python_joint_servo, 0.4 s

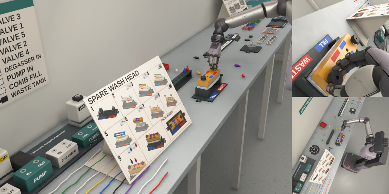R joints 120 57 45 92 145 59 100, 478 -185 98, 0 0 -100, 1 100 0, 19, tips 11 24 104, 20 55 105, 5 56 105, -8 36 47. Torso joints 771. Base. Camera -45 1241 711, 49 -75 -45, -85 -52 -5
arm.servo_j([2.095, 0.986, 0.789, 1.609, 2.532, 1.028, 1.748])
arm.gripper.move(0.019)
arm.move_thumb(0.011, 0.024, 0.104)
arm.move_index(0.020, 0.055, 0.105)
arm.move_middle(0.005, 0.056, 0.105)
arm.move_ring(-0.008, 0.036, 0.047)
torso.move(0.771)
base.move(0.000, 0.000, 0.000)

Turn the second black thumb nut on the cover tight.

arm.servo_j([2.095, 0.986, 0.788, 1.610, 2.531, 1.025, 1.751])
arm.gripper.move(0.028)
arm.move_thumb(0.010, 0.019, 0.104)
arm.move_index(0.020, 0.060, 0.105)
arm.move_middle(0.005, 0.061, 0.105)
arm.move_ring(-0.008, 0.036, 0.046)
